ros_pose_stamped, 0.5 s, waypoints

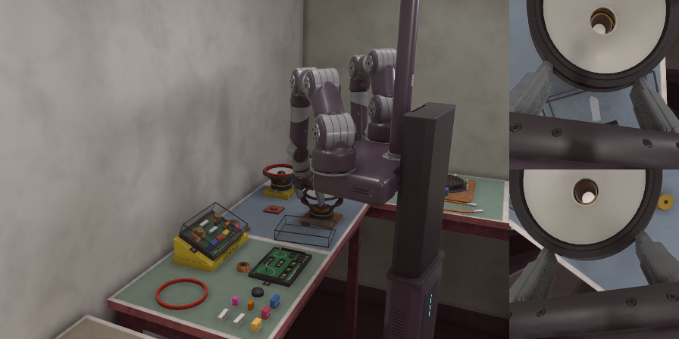R 263 -258 114, 20 31 -93, 84 -54 1, 94. L 312 -125 114, -4 -37 -93, -99 14 -1, 94. Base. Camera -565 1387 828, 57 -75 -32, -80 -60 -2
right_pose: {position: {x: 0.2634, y: -0.2583, z: 0.1136}, orientation: {x: -0.861, y: -0.473, z: -0.167, w: 0.088}}
right_gripper: {position: 0.0939}
left_pose: {position: {x: 0.3125, y: -0.1251, z: 0.1139}, orientation: {x: 0.644, y: -0.741, z: 0.128, w: 0.142}}
left_gripper: {position: 0.0940}
base: {forward: 0.0000, left: 0.0000, turn_left: 0.000}

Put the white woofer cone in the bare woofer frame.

right_pose: {position: {x: 0.2644, y: -0.2565, z: 0.1076}, orientation: {x: -0.860, y: -0.474, z: -0.167, w: 0.089}}
left_pose: {position: {x: 0.3133, y: -0.1245, z: 0.1080}, orientation: {x: 0.643, y: -0.741, z: 0.128, w: 0.144}}
base: {forward: -0.0001, left: 0.0000, turn_left: 0.000}
